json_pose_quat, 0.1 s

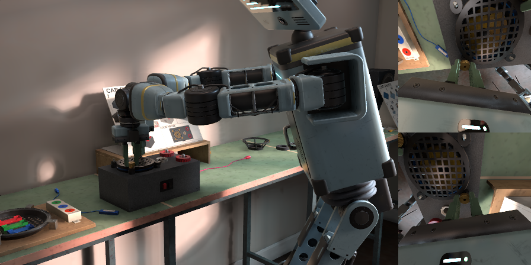R 616 -63 152, 0 1 -100, 85 -52 -1, 22. L 612 85 153, 1 0 -100, -90 -43 -1, 22. Base. Camera 304 1543 576, 6 -97 -22, -100 -6 0
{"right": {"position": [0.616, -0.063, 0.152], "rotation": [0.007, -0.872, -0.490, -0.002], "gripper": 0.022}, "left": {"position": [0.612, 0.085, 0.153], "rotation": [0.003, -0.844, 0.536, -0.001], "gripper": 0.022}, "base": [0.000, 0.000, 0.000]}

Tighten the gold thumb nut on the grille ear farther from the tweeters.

{"right": {"rotation": [0.008, -0.871, -0.490, -0.002], "gripper": 0.000}, "left": {"position": [0.612, 0.086, 0.153], "gripper": 0.000}}
